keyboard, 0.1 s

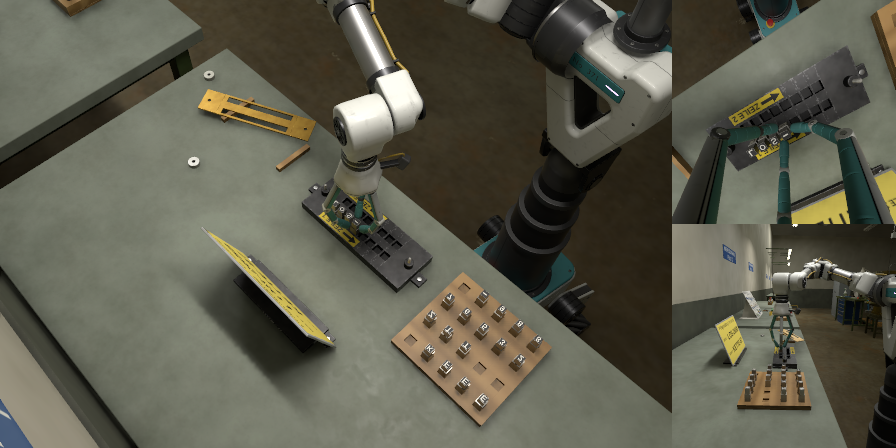R 41 1038 636, 0 100 0, -28 0 -96, 22, tips 0 -17 199, 16 9 199, -14 9 200. Base. Camera 1090, 0 85 52, 100 0 0

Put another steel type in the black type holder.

> d6 r9 s6
